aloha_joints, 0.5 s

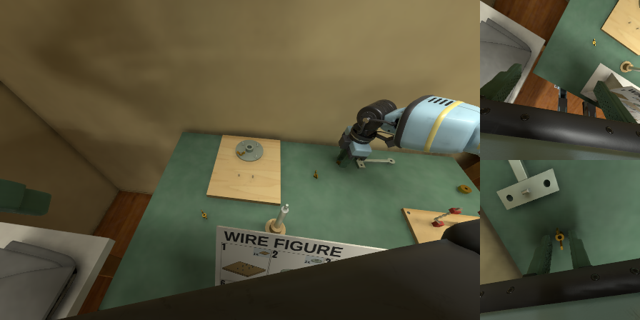R joints 111 61 -104 80 -91 68 -52, 535 -456 11, 0 0 -100, -95 30 0, 26. L joints 136 51 -52 139 122 -114 95, 303 222 381, 25 1 -97, 0 -100 -1, 110. Torso joints 370. Base. Head -10 52. Camera 201 -13 533, 61 -11 -79, -17 -98 0
[2.370, 0.898, -0.914, 2.428, 2.130, -1.986, 1.654, 1.00, 1.940, 1.057, -1.816, 1.403, -1.583, 1.185, -0.904, 0.24, 0.370, 0.000, 0.000, 0.000, -0.174, 0.907]

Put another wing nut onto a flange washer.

[2.370, 0.898, -0.914, 2.428, 2.130, -1.986, 1.654, 1.00, 1.919, 1.046, -1.818, 1.388, -1.587, 1.164, -0.906, 0.24, 0.370, 0.000, 0.000, 0.000, -0.174, 0.907]
